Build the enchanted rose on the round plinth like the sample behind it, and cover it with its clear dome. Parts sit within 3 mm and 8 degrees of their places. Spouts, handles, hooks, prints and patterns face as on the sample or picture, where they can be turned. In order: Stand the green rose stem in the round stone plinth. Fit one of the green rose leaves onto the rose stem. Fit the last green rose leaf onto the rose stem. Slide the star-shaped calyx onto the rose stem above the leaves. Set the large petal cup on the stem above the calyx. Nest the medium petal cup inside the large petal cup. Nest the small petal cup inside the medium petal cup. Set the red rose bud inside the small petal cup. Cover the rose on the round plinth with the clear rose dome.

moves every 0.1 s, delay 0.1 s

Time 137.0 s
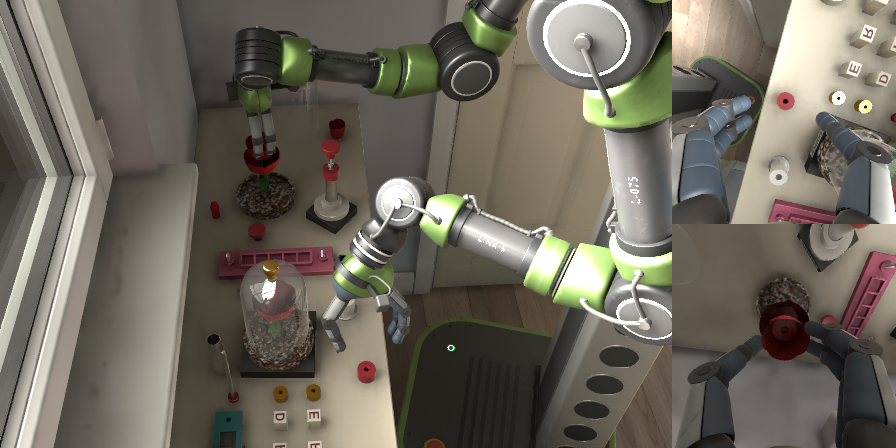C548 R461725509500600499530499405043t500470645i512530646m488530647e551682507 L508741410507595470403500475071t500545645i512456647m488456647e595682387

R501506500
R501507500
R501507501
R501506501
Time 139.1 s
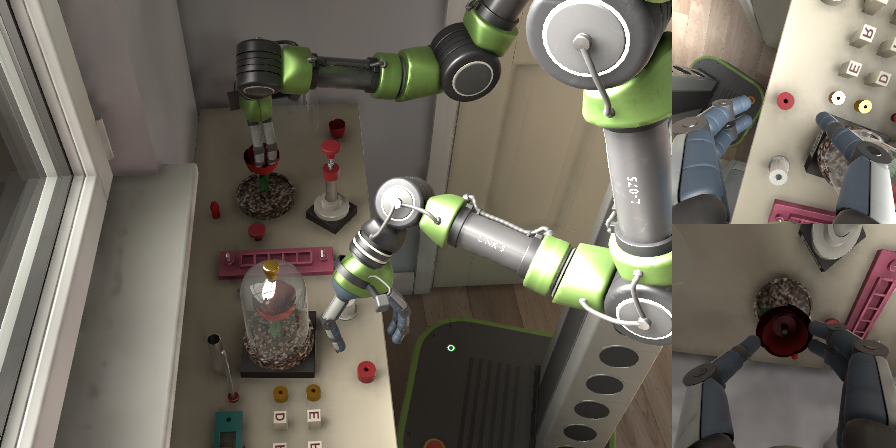C548 R461730509500600498530498405052t500465645i512535646m488534646e551682507 L508741410508595470403500475071t500545645i512456647m488456647e595682387

R508485505500502500500t500500501i500499500m500499500
R519482513500506500500t500504500i500497500m500497500
R532487525500511500500t500503500
R542495536500515500500i500498500m500498500
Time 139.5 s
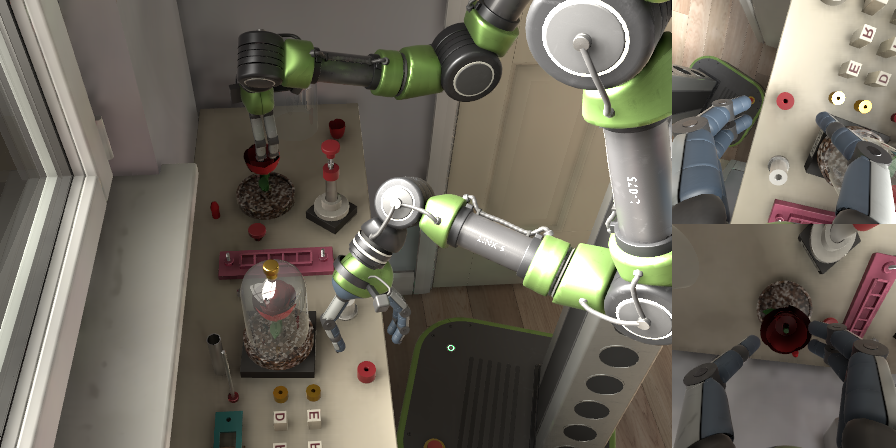C548 R463726510500600498528498404051t500465645i512534646m488534646e553683508 L508741410508595471403500475071t500545645i512456647m488456647e595682387

R547505543500517500500t500505499i500496499m500495499
R548512548500517500500t500501500i500499500m500499500
R545517550500515500500t500504500i500497500m500497500
R541520552500513499500t500500501i500500501m500500501
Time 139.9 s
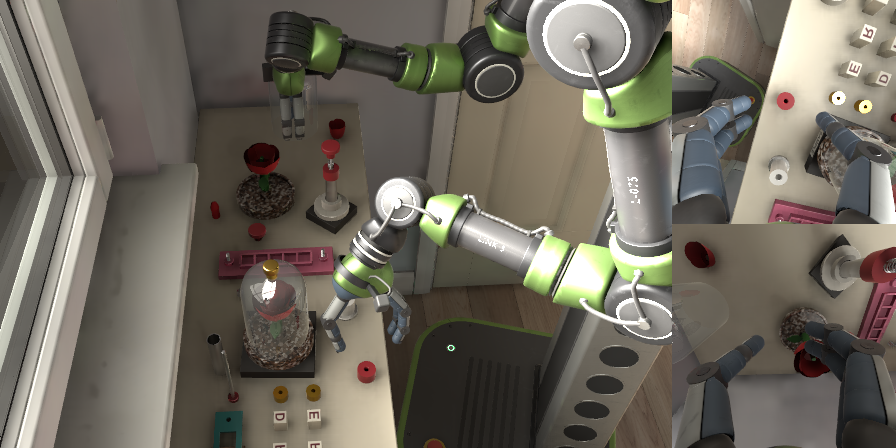C548 R478726523499600498510498400044t500470645i512531646m488530646e564687512 L508741410507595470403500475071t500545645i512456647m488456647e595682387

R537524553500511499500t500504500i500497500m500497500
R533527553501509499500t500498500i500500501m500501500
R529530551501506500500t500498500m500501500
R523532547501504500500i500501500m500501500
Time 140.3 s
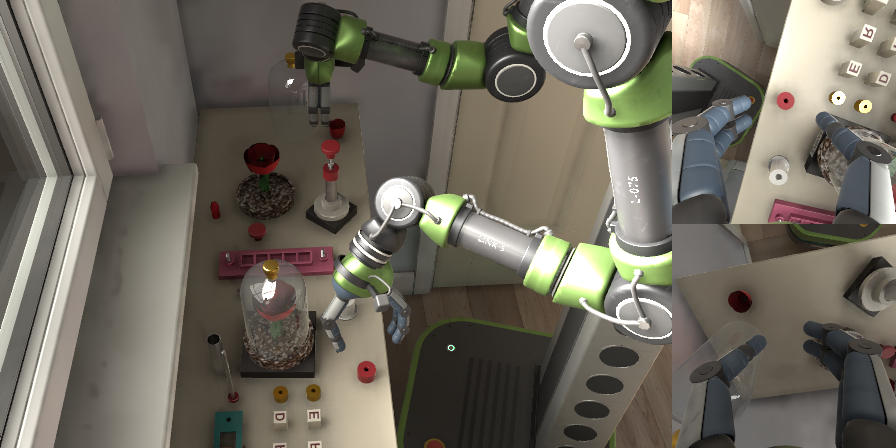C548 R491734541500600498496498400040t500471645i512529647m488529647e575689515 L508741410508595470403500475071t500545645i512456647m488456647e595682387

R517529538
R510523526501502500500
R505515514
R503508506
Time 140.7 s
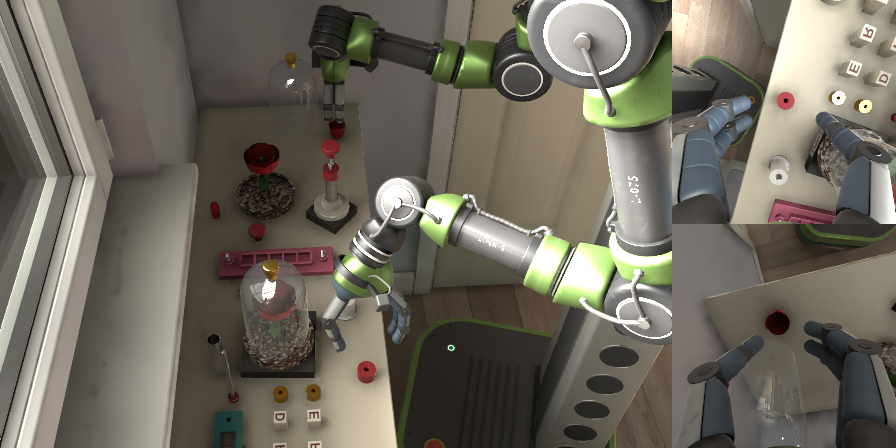C548 R497744555500600498492498400044t500469645i512530647m488530647e579690516 L508741411507595470403500475071t500545645i512456647m488456647e595682387

hold
hold
hold
hold
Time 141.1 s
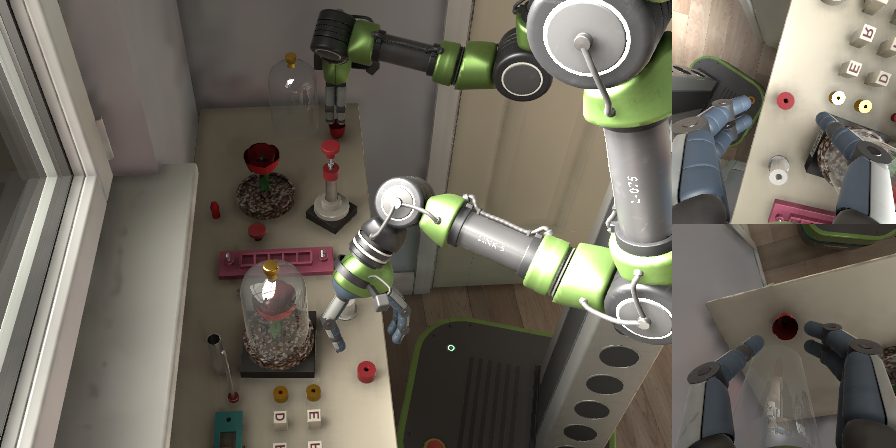C548 R498746557500600499491499400044t500469645i512530647m488530647e579690517 L508741411507595470403500475071t500545645i512456647m488456647e595682387

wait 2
R500504500
R500510500
R500515500
R501518499
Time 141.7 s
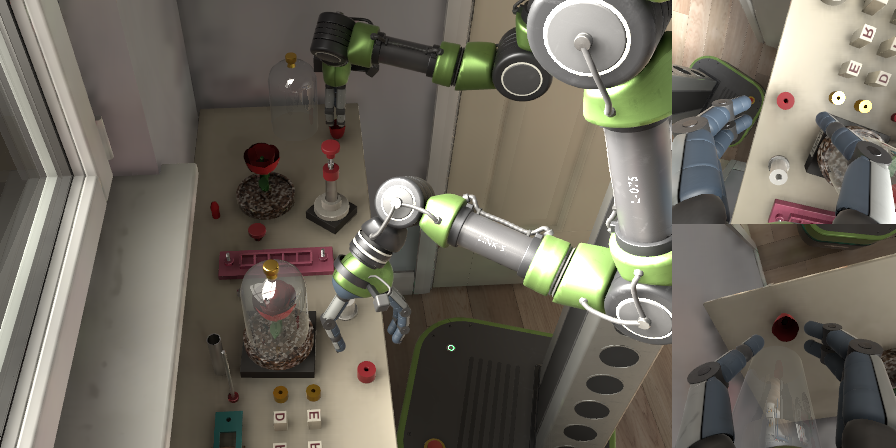C548 R498748557500600499491499400044t500469645i512530647m488530647e579690517 L508741411507595470403500475071t500545645i512456647m488456647e595682387

R501517499
R501515499
R501509500
hold
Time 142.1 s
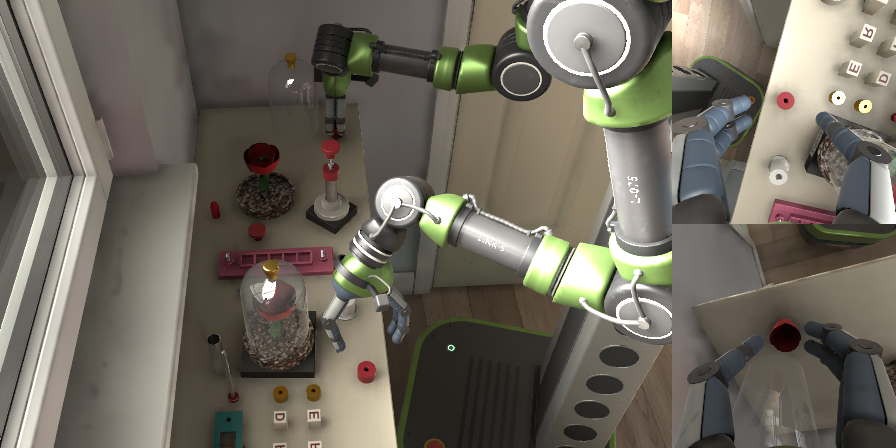C548 R498754556500600499491499400044t500469645i512530647m488530647e579690517 L508741411507595470403500475071t500545645i512456647m488456647e595682387

hold
Rt500504500i500496500m500496500
Ri500495500m500495500
Rt500504500i500495500m500495500
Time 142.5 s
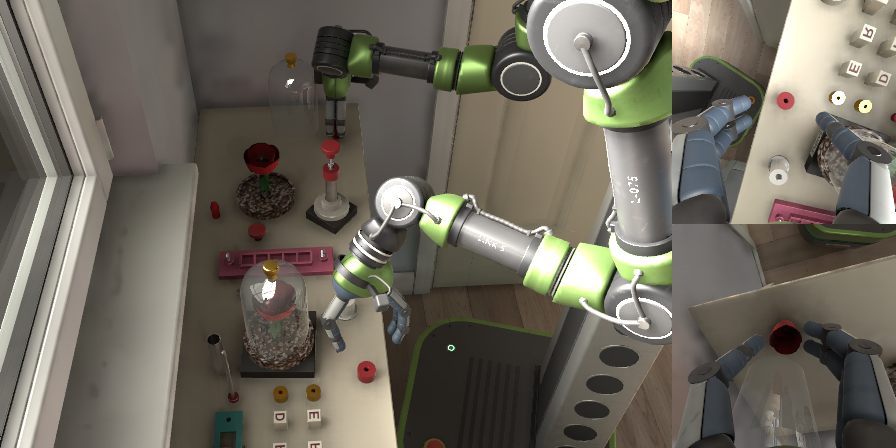C548 R498755557500600499491499400040t500471645i512529647m488528647e579690517 L508741411507595470403500475071t500545645i512456647m488456647e595682387

Rt500504500i500495500m500495500
Rt500504500i500495500m500495500
Rt500504500i500495500m500495500
Rt500499500i500495500m500499500
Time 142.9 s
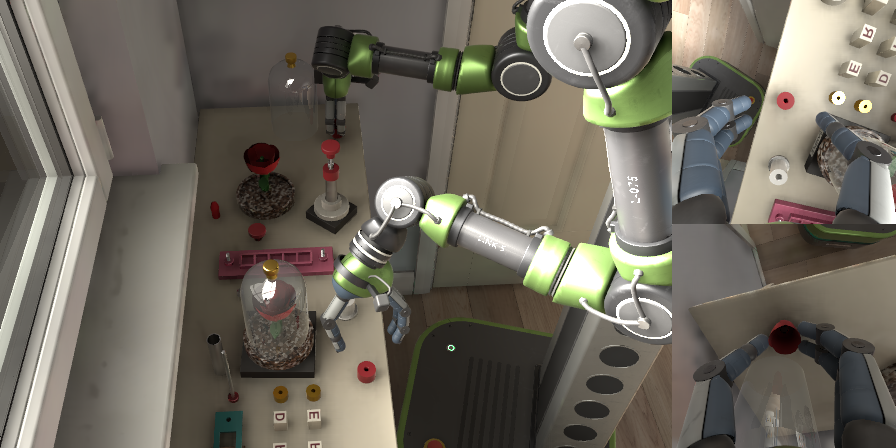C548 R498755557500600499491499400031t500475645i512523647m488523647e579690517 L508741411507595470403500475071t500545645i512456647m488456647e595682387

Rt500501500i500499500m500499500
Rt500505499i500498499m500497499
Rt500509497i500496498m500494498
hold
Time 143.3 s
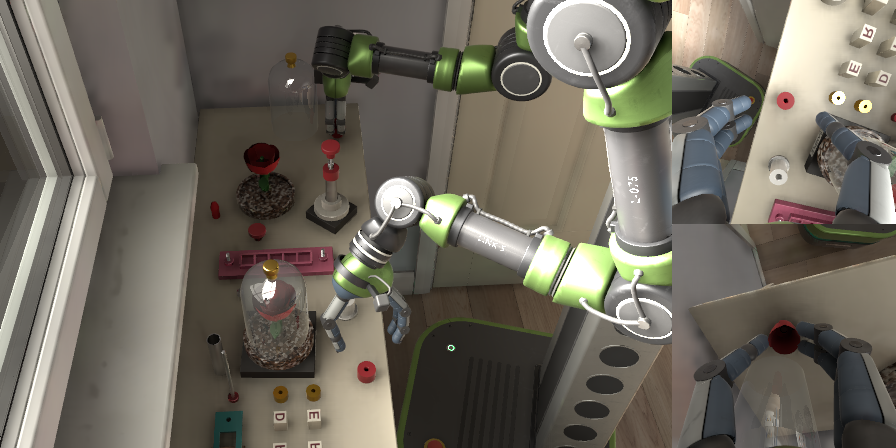C548 R498755557500600499491499400029t500475645i512522647m488522647e579690517 L508741411507595470403500475071t500545645i512456647m488456647e595682387

R500494499i500494498m500494498
R500487497499499500500m500493498
R498475490499495500500t500507499
R495465480500490500500
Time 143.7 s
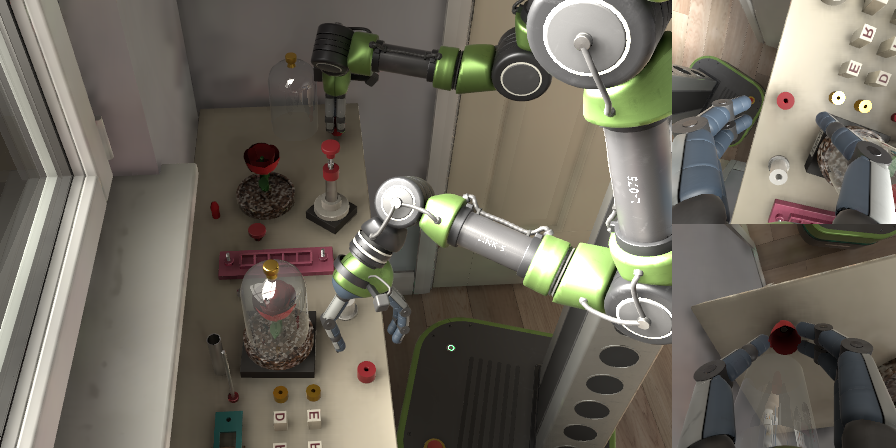C548 R498752556500600498492498400028t500477644i512521646m488522646e579690517 L508741411508595470403500475071t500545645i512456647m488456647e595682387

R490459469500485500500
R484457461500480500500t500508498
R480460458500478500500
R477464458500477500500
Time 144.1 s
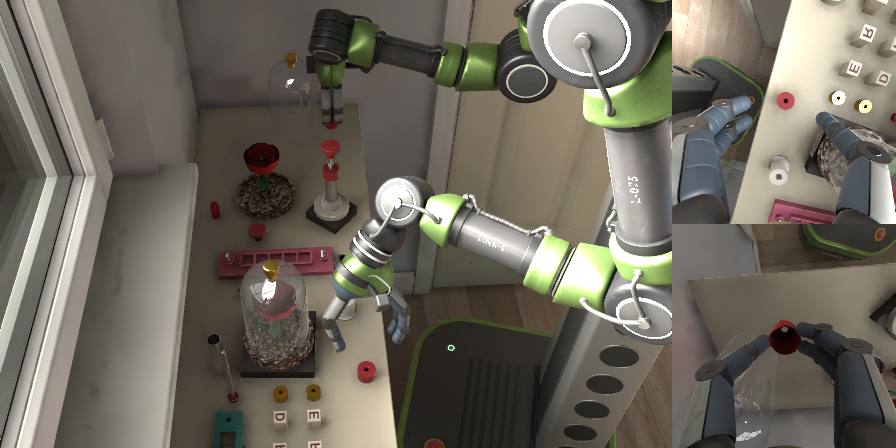C548 R494739546500600498510498400028t500476645i512521646m488522646e580690515 L508741411507595470403500475071t500545645i512456647m488456647e595682387

R475469461499477500500
R473471463499476500500
R471474465499476501500
R470476465499476501500
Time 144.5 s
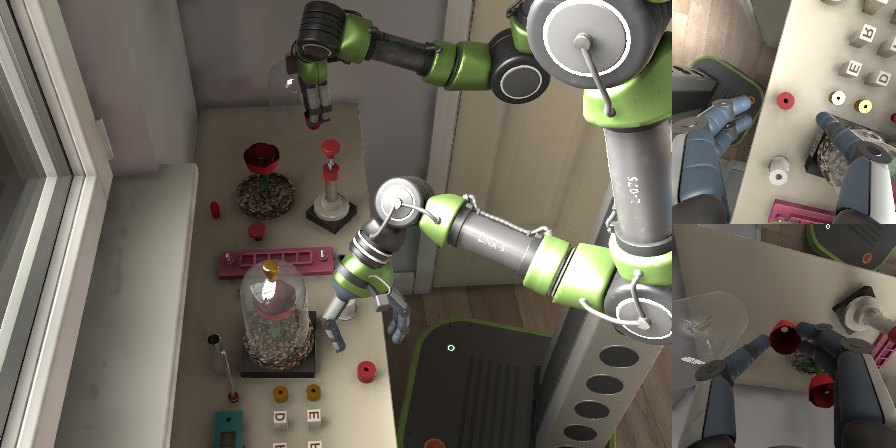C548 R485728533501600498537498407028t500477645i512521646m488522646e576690514 L508741410508595470403500475071t500545645i512456647m488456647e595682387

R467479465500477500500
R465480464500477500500
R462483464500477500500
R460485463499477501500
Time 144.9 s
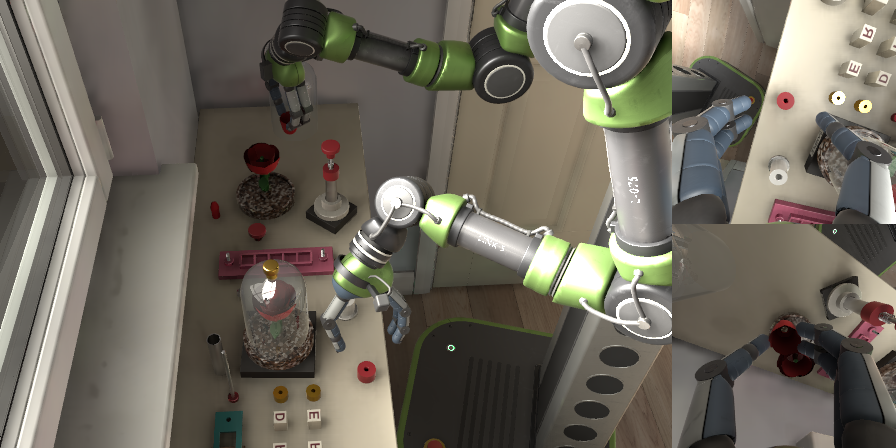C548 R473721521501600499561498420028t500477645i512521646m488522646e567688513 L508741410507595470403500475071t500545645i512456647m488456647e595682387

R460489463499478501500
R462492465499481501500
R471498472500486500500
R481501481500491500500
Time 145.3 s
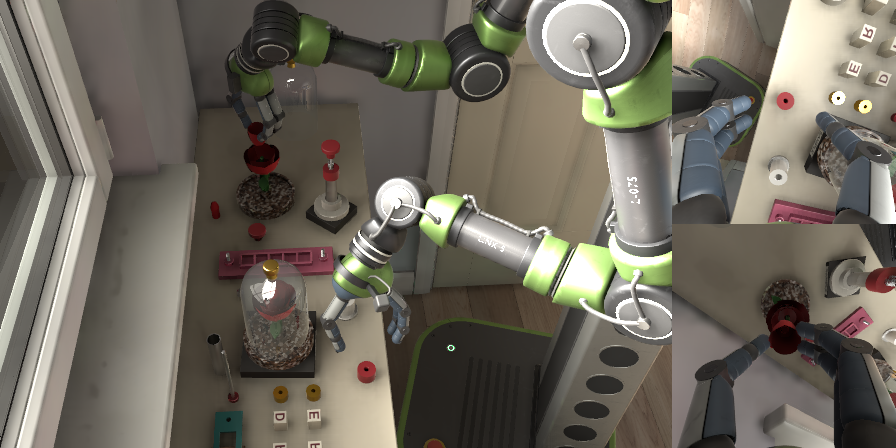C548 R459718509502600499578498438028t500477645i512521646m488522646e556685510 L508741410507595470403500475071t500545645i512456647m488456647e595682387

R491503490
hold
R500500499
hold
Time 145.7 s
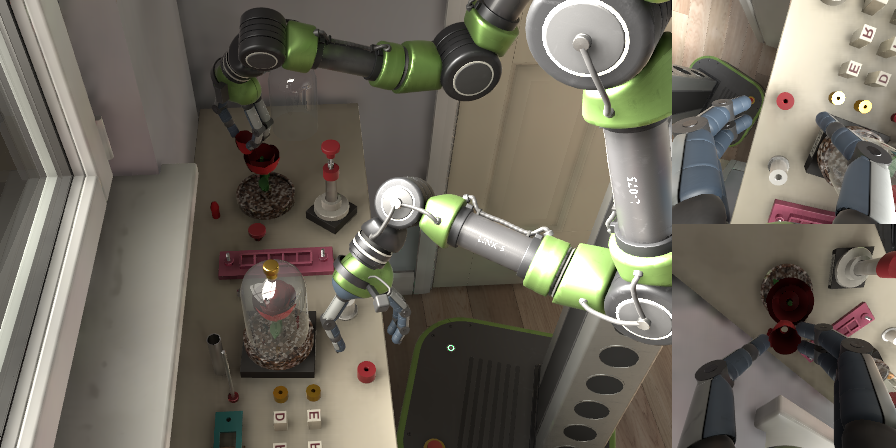C548 R455719505502600499582498442028t500477645i512521646m488522646e552683508 L508741410507595470403500475071t500545645i512456647m488456647e595682387

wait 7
R501499501
hold
hold
R506502504
R511505506
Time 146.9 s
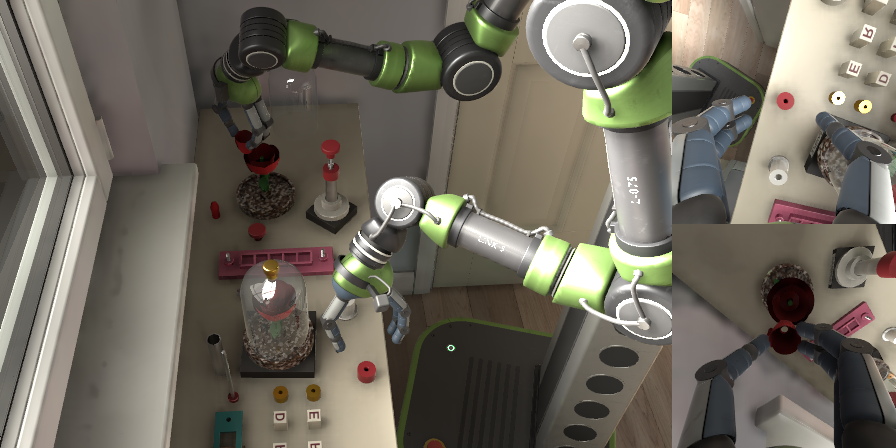C548 R455719505502600499582498442028t500477645i512521646m488522646e552683508 L508741410508595470403500475071t500545645i512456647m488456647e595682387

R517511510
R518515511
R515516509
R508513505
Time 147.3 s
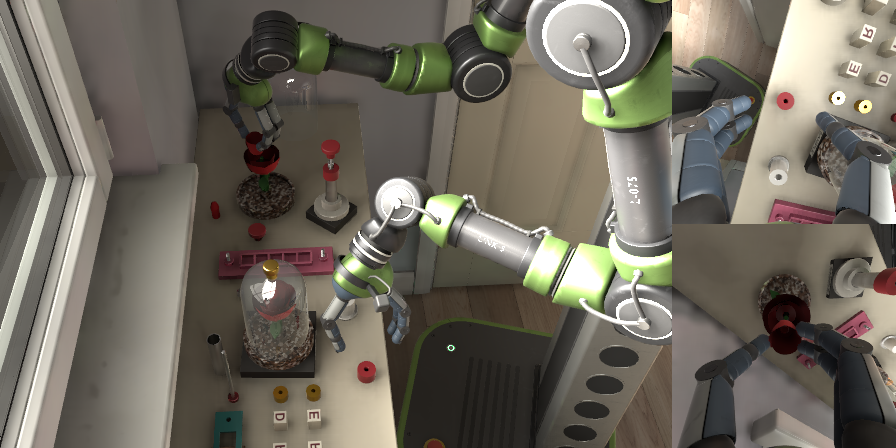C548 R460722508502600499582498442028t500477645i512521646m488522646e557685509 L508741410507595470403500475071t500545645i512456647m488456647e595682387

R503510501
R501508500
R501508500
R501507500
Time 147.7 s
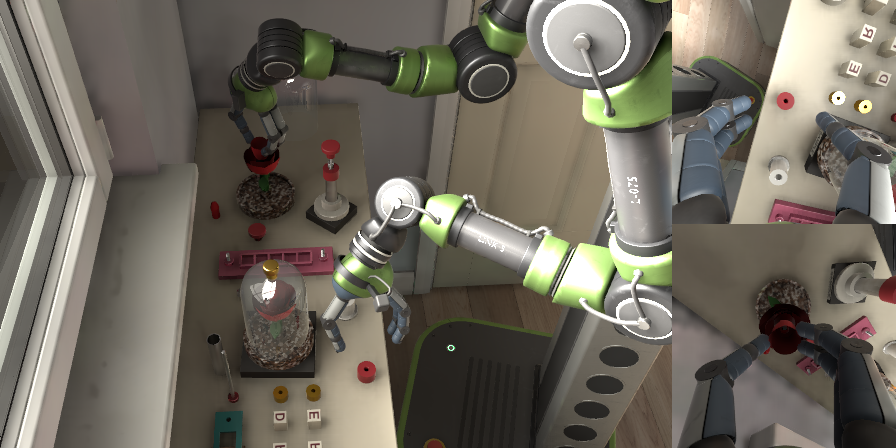C548 R461726509502600499582498442028t500477645i512521646m488522646e559686510 L508741410508595470403500475071t500545645i512456647m488456647e595682387

R501506500
R501505501
hold
hold
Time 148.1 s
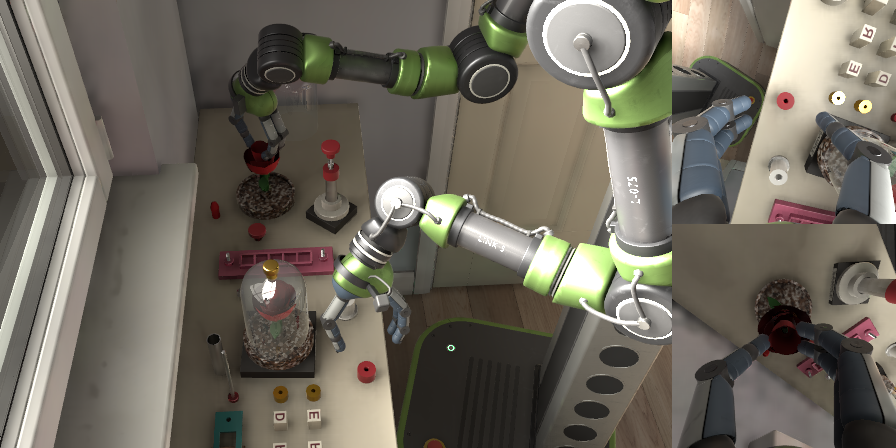C548 R461729509502600499582498442028t500477645i512521646m488522646e559686510 L508741410507595470403500475071t500545645i512456647m488456647e595682387

hold
hold
Rt500504499i500497500m500496499
Rt500499500i500499500m500499500
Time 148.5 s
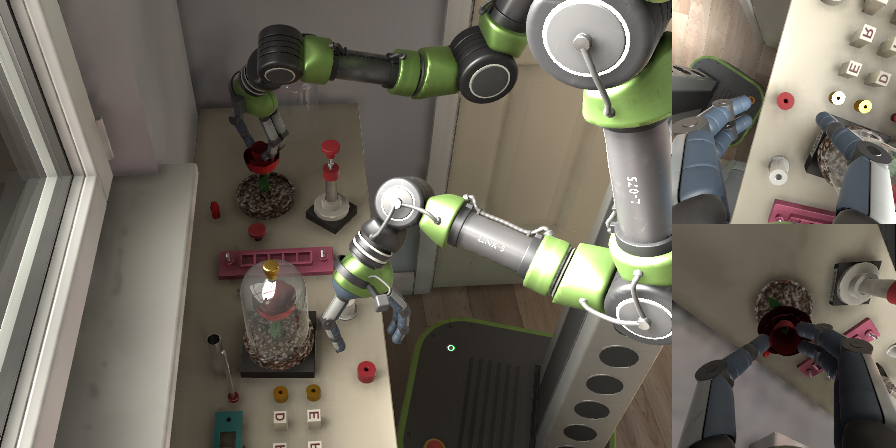C548 R461729509502600499582498442028t500476645i512521646m488522646e560686510 L508741410508595470403500475071t500545645i512456647m488456647e595682387

Rt500498500i500501500m500502500
Rt500497500i500503500m500503500
Rt500497500i500504500m500504500
hold
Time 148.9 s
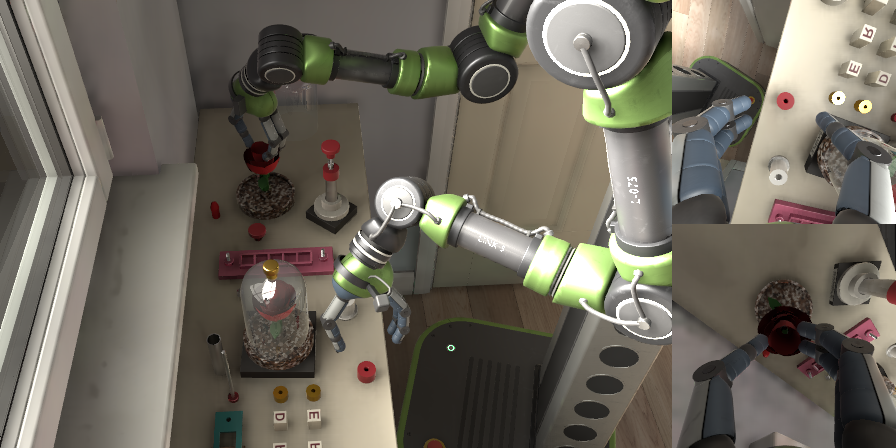C548 R461729509502600499582498442033t500474645i512523647m488524647e560686510 L508741410508595470403500475071t500545645i512456647m488456647e595682387

Ri500503500m500503500
hold
R501496500i500502500
R501491500
R495486496t500505500i500495500m500495500
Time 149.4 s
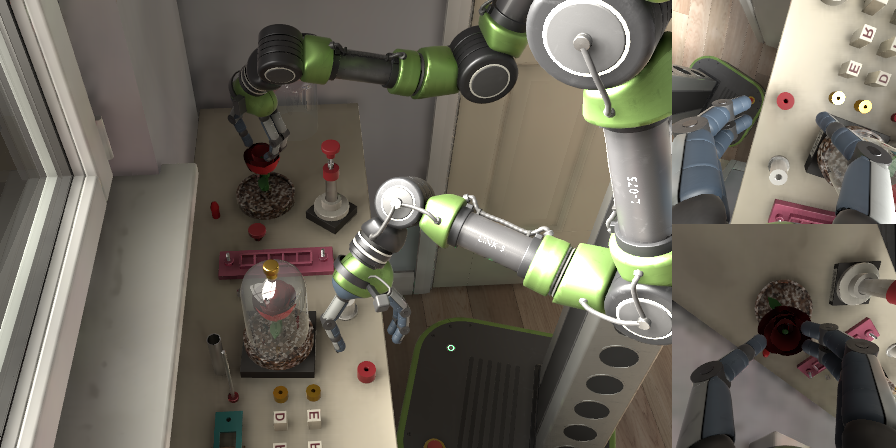C548 R461728509502600499582498442038t500472645i512527647m488528647e560686510 L508741410508595470403500475071t500545645i512456647m488456647e595682387

R484483490499499501500i500495500
R471487482498499501500t500505500i500495500m500495500
R459498476497499501500t500505500i500495500m500495500
R455515475497500501500t500502499i500498499m500498499
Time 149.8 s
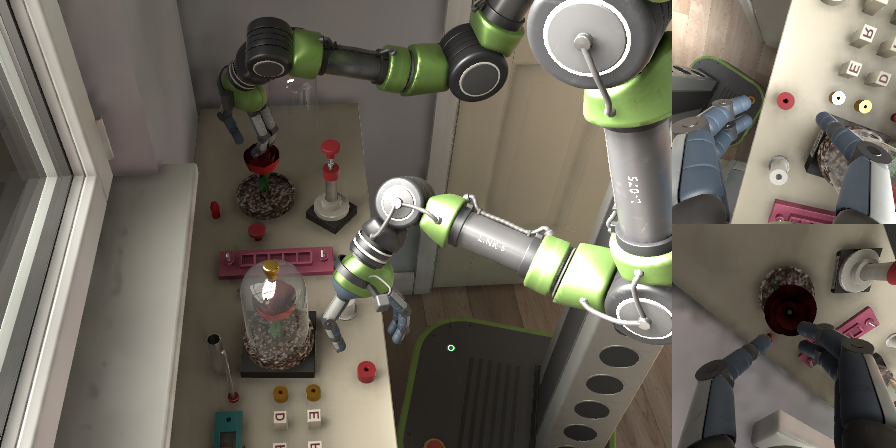C548 R455724505501600498582498443028t500477645i512522647m488523647e555684509 L508741410507595470403500475071t500545645i512456647m488456647e595682387

R458532479497500502500t500506499i500495499m500495499
R466543485497500502500t500501500i500499500m500499500
R476547492497500502500t500503500i500497500m500497500
R484541497497500502500t500498501i500501501m500501501
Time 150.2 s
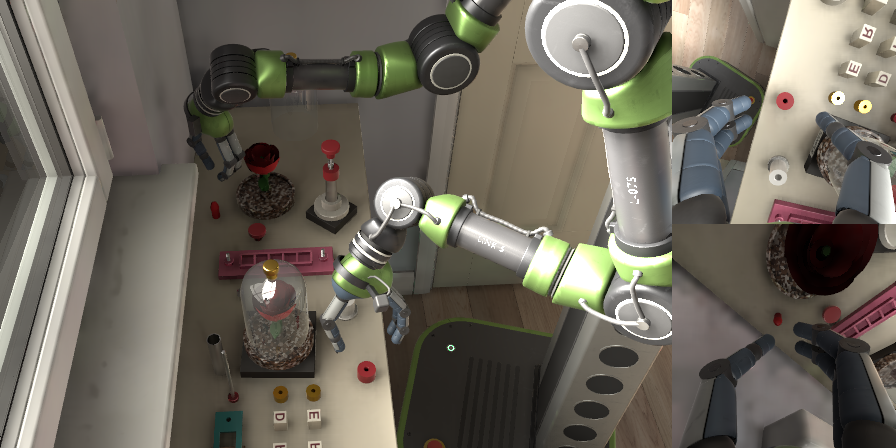C548 R441734498500600494582497443021t500481645i512519646m488519646e542678506 L508741410508595470403500475071t500545645i512456647m488456647e595682387

R492531500t500499501m500500501
R496519500i500501500
R499509500
hold
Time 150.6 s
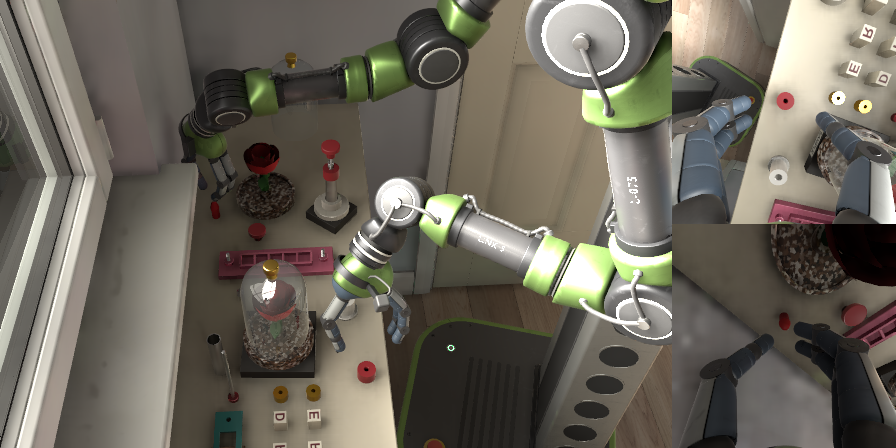C548 R437745498499600492582496443022t500480646i512519647m488519647e537675506 L508741410507595470403500475071t500545645i512456647m488456647e595682387

hold
hold
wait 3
R501505501
R501510501500501500500
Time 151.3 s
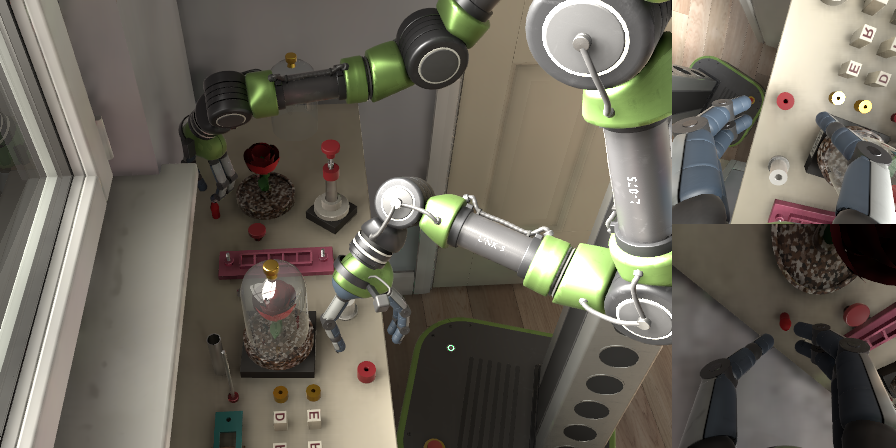C548 R437745498499600492582497443022t500480646i512519646m488519647e537674505 L508741410508595470403500475071t500545645i512456647m488456647e595682387

R501516500
R501519500
R501519500
R502516500
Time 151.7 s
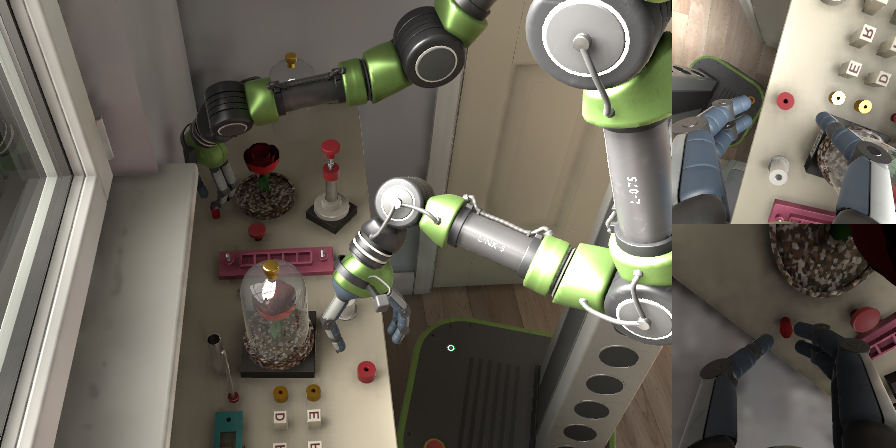C548 R437751498499600492582496443022t500480646i512519646m488519647e536673505 L508741410507595470403500475071t500545645i512456647m488456647e595682387

R501509500
hold
hold
Rt500505499i500497500m500494499
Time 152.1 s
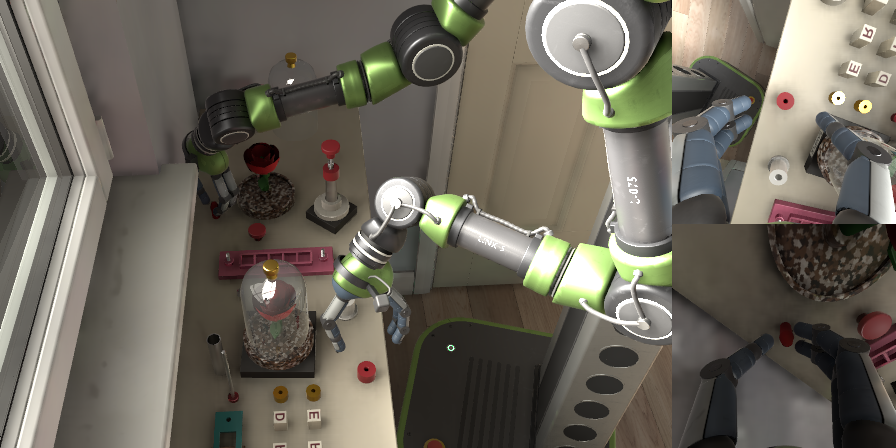C548 R437754498499600492582497443022t500480646i512519646m488519647e534673505 L508741410507595470403500475071t500545645i512456647m488456647e595682387

Rt500506499i500496500
Rt500506500m500494500
Rt500504500i500496500m500495500
Rt500504500i500496500m500495500
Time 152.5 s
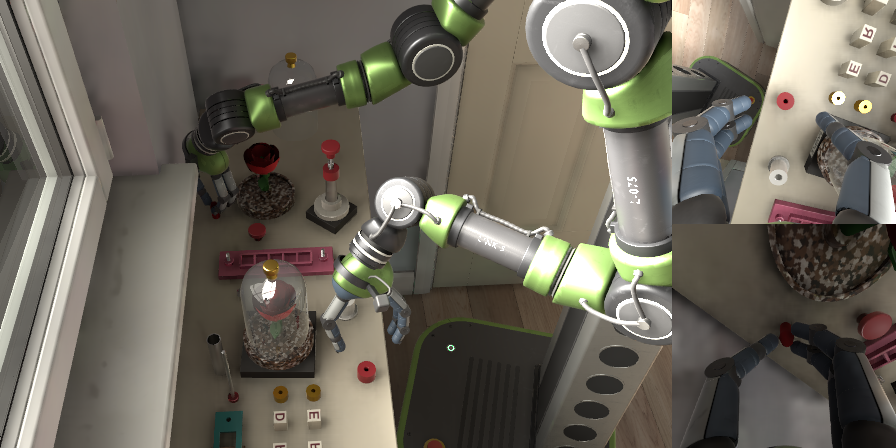C548 R437754498499600492582497443012t500486645i512516646m488514647e534673505 L508741410508595470403500475071t500545645i512456647m488456647e595682387

Rt500505500i500496500m500494500
Rt500499500i500496500m500499500
Rt500499500i500496500
Ri500495500m500500499
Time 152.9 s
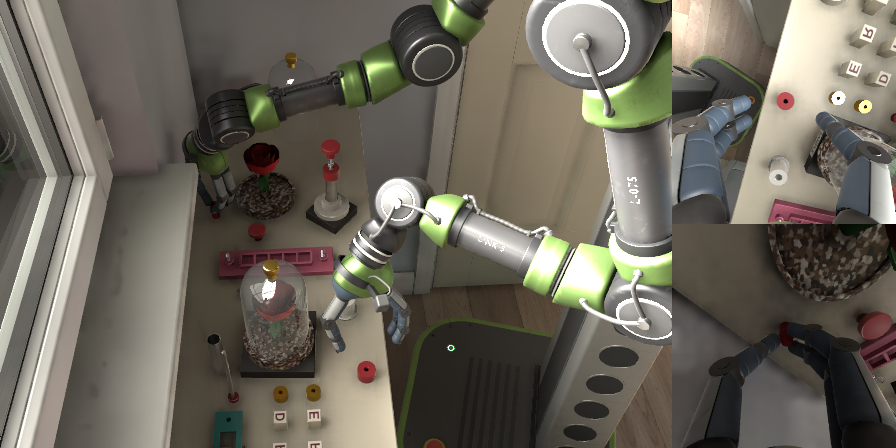C548 R437754498499600492582497443007t500487646i512511646m488511647e534673505 L508741410507595470403500475071t500545645i512456647m488456647e595682387

Ri500498500
Rt500504498i500499499m500496498
Rt500508497i500497498m500493498
R501499500m500494498
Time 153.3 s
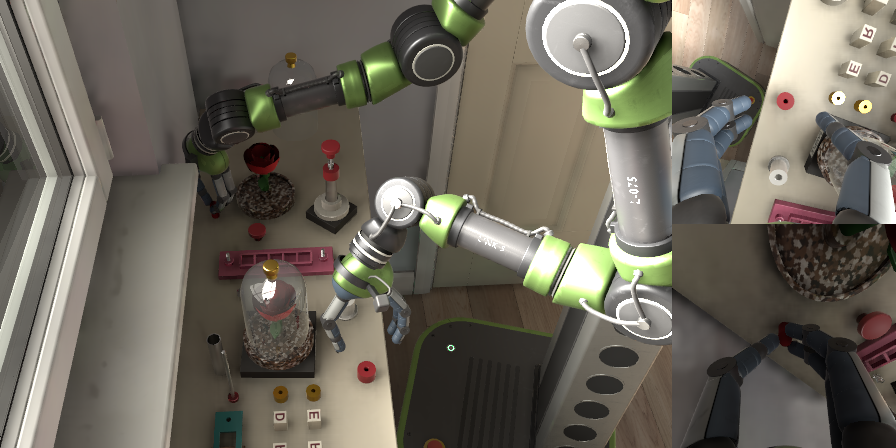C548 R437754498499600492582497443006t500487645i512510646m488510646e534673505 L508741410508595470403500475071t500545645i512456647m488456647e595682387

R501494500t500506498
R502488500
R504477501
R507466503500501500500
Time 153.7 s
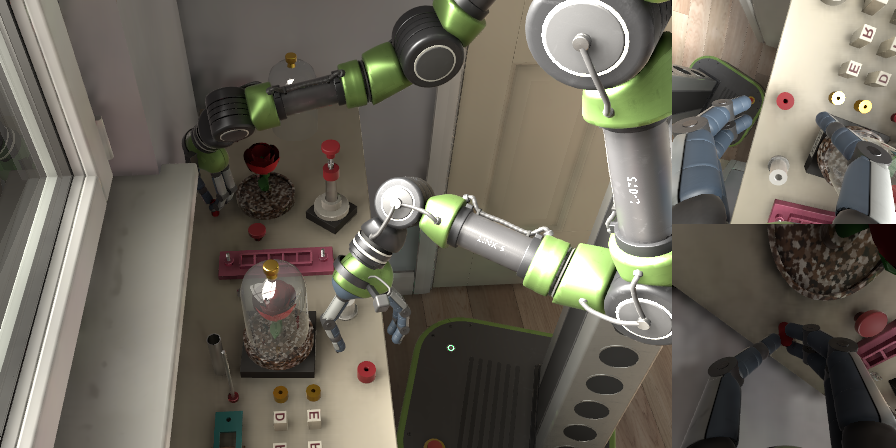C548 R438752498499600492582497443004t500488645i512510646m488510646e535673505 L508741410508595470403500475071t500545645i512456647m488456647e595682387

R511455506
R516448508
R520444510500501500500t500506497i500496498m500494498
R524445511t500507497i500495498
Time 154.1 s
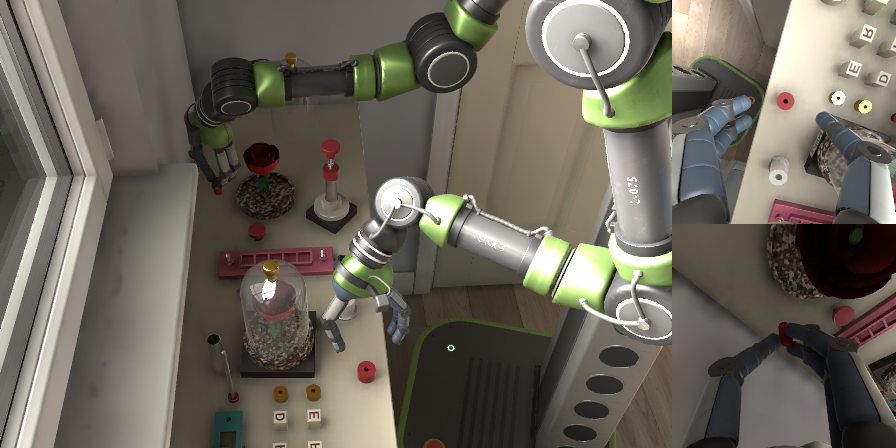C548 R441737499498600492581497442004t500488645i512510646m488510646e541677506 L508741410508595471403500475071t500545645i512456647m488456647e595682387

R526453513500500500500t500508497m500493498
R527463514500499499500
R524477513500498499500
R518488510m500493497
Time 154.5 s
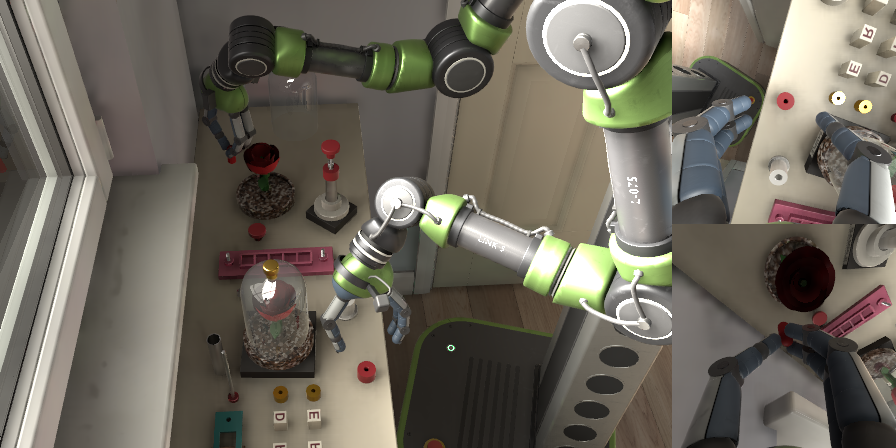C548 R450722504498600492581497442003t500489645i512509646m488510647e549681508 L508741410508595471403500475071t500545645i512456647m488456647e595682387

R511496505
Rt500504498i500497499m500495498
hold
hold
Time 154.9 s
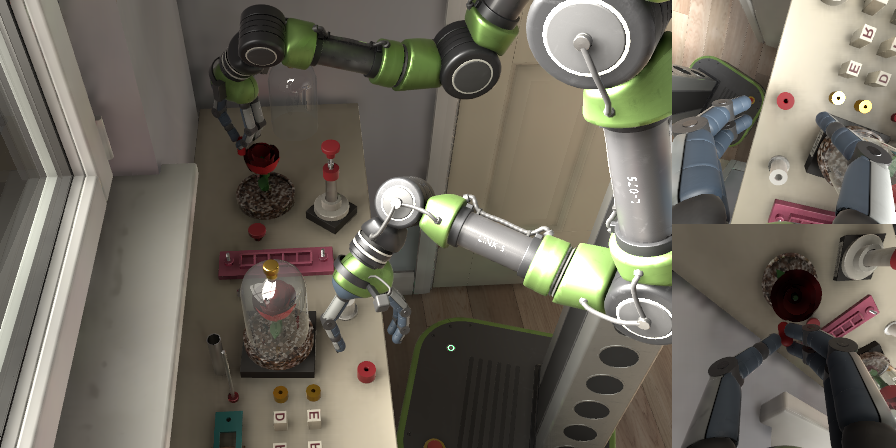C548 R453720505499600492582497443004t500489645i512509646m488509647e552683510 L508741410508595470403500475071t500545645i512456647m488456647e595682387

hold
R501499501
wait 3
R506500502499500499500
R512500505
R520503509498500497500
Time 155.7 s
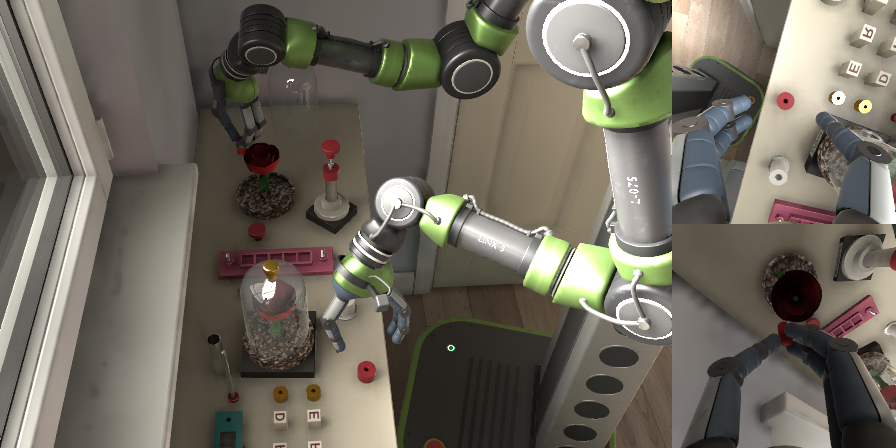C548 R453720506499600492582496443004t500488645i512509646m488509647e552683510 L508741410508595470403500475071t500545645i512456647m488456647e595682387

R524505511498500497500
R520510509498500497500
R513512506
R506510502
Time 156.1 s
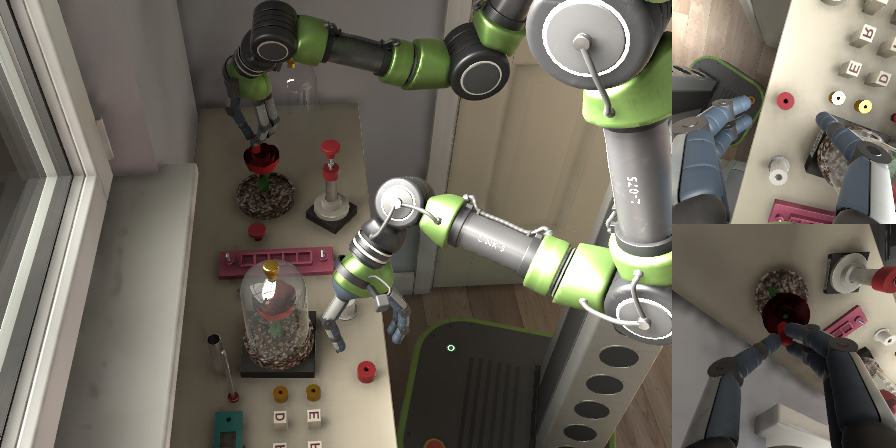C548 R460722509502599490582492443004t500488645i512509646m488509647e557685511 L508741410507595470403500475071t500545645i512456647m488456647e595682387

R502505501
hold
hold
hold
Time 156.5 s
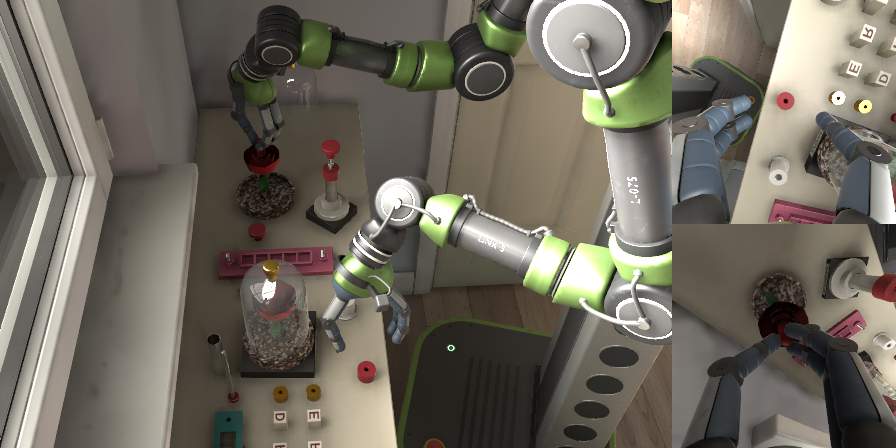C548 R461725509503599490582492443004t500488645i512509646m488509647e558685512 L508741410507595470403500475071t500545645i512456647m488456647e595682387

hold
R501501500
R501502500
R501503500
R501503500
R501503500
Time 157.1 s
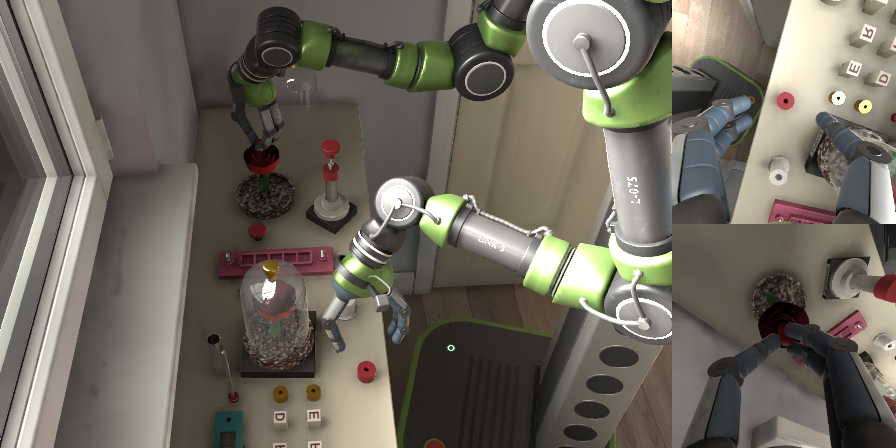C548 R461725509503599490582492443004t500488645i512509646m488509647e558685512 L508741410508595470403500475071t500545645i512456647m488456647e595682387

R501503500
R501503500
R501503500
R501503500
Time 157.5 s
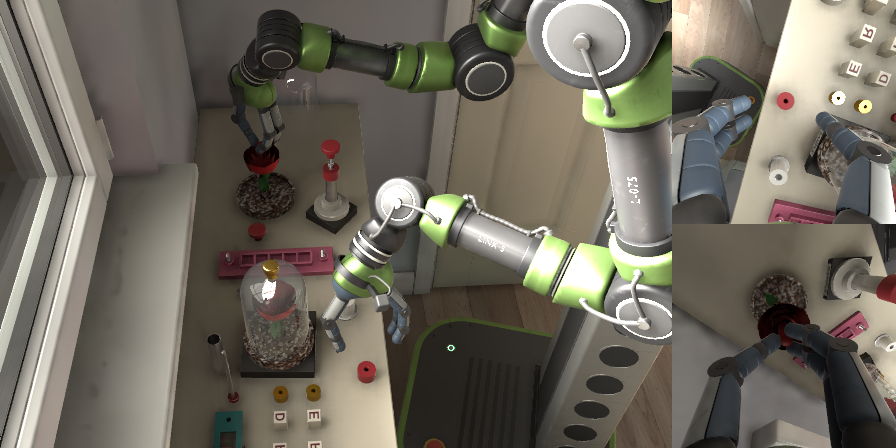C548 R461727509503599490582492443004t500488645i512509646m488509647e559686512 L508741410507595470403500475071t500545645i512456647m488456647e595682387

hold
R501501500
hold
hold
hold
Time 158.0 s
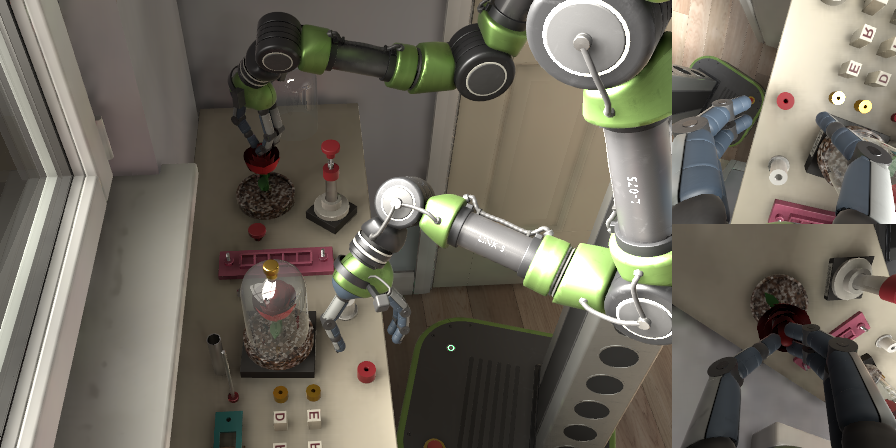C548 R461728509503599490582492443004t500488645i512509646m488509647e559686512 L508741410508595470403500475071t500545645i512456647m488456647e595682387

Rt500504499i500498499m500496498
Rt500500499i500502500m500501499
Rt500496501i500505501m500505500
Rt500494501i500506501m500506500
Ri500506500m500506500
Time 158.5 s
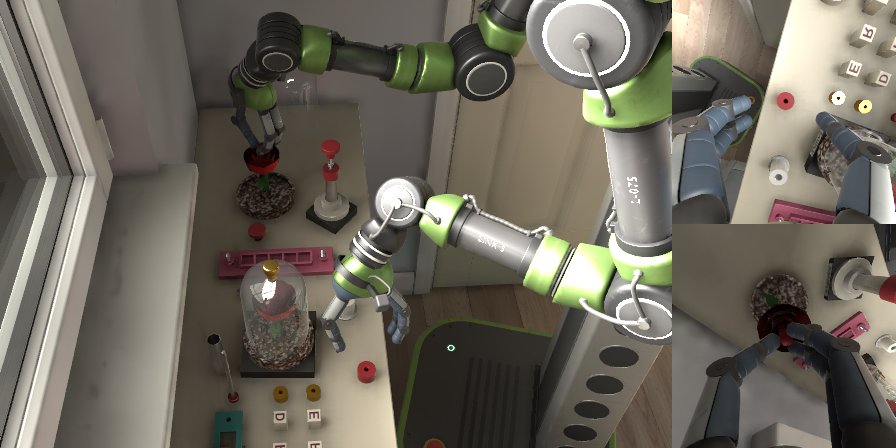C548 R461728509503599490582492443009t500486645i512512646m488512646e559686512 L508741410507595470403500475071t500545645i512456647m488456647e595682387

Ri500503500m500503500
Rt500499500
hold
R501496500t500492500i500509500m500509500
R501490500t500483500i500517500m500517500
R503483508501501499500t500476500i500524500m500524500
